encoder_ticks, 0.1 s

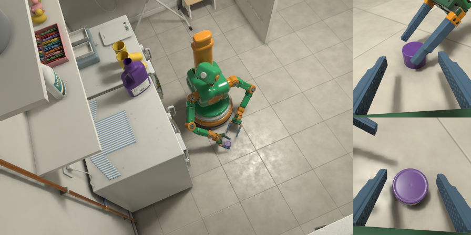R joints 59 31 -110 82 -141 10 29, 401 -5 48, 36 60 -72, 85 -52 -1, 78. L joints 11 48 -72 93 -120 -21 -25, 344 52 80, 64 -69 -32, -73 -68 0, 80. Torso joints 91. Camera 1146 -490 2366, -45 6 -89, 37 92 -12
2718,2397,800,2981,441,2166,2379,78,2170,2592,1227,3104,684,1814,1763,80,91

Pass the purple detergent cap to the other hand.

2797,2445,811,3092,489,2244,2387,78,2170,2592,1227,3104,684,1814,1763,80,91
